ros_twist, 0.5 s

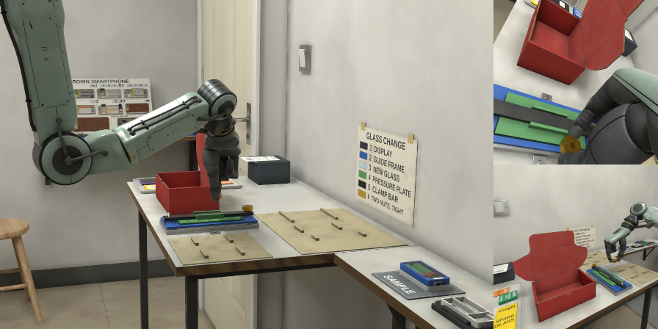R 476 183 939, 1 -1 -100, 39 92 0, 10, tips 20 36 149, 21 75 150, 8 54 76, -13 51 68. Camera 92 -1307 1288, 29 94 -18, 96 -29 1

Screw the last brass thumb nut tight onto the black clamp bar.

twist: {linear: {x: -0.174, y: 0.100, z: -0.035}, angular: {x: 0.00, y: 0.00, z: 0.63}}
gripper: {position: 0.000}
thumb: {thumb_x: 0.000, thumb_y: 0.000, thumb_z: 0.000}
index: {index_x: 0.000, index_y: 0.000, index_z: 0.000}
middle: {middle_x: 0.000, middle_y: 0.000, middle_z: 0.000}
ring: {ring_x: 0.000, ring_y: 0.002, ring_z: -0.002}
